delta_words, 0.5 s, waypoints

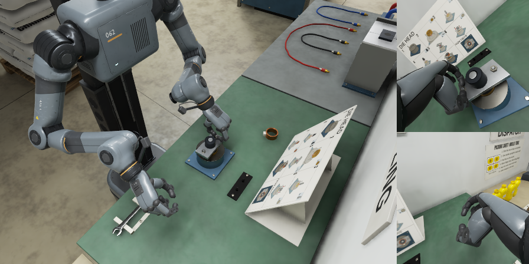R -85 734 373, 71 70 7, 11 -1 -99, 9, tips 17 28 108, 26 64 109, 6 44 75, -13 40 66. L 52 828 689, 2 100 0, -83 1 56, 3, tips 18 -32 107, 25 -58 108, 6 -45 63, -14 -42 57. Base. Camera 918, -2 76 65, 100 3 0

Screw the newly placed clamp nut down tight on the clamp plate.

R right 0 close 1t500500500i500500500m500501500r500500500 L down 1 ccw 3 open 8t500504501i500494501m500500500r500500500 B500500500
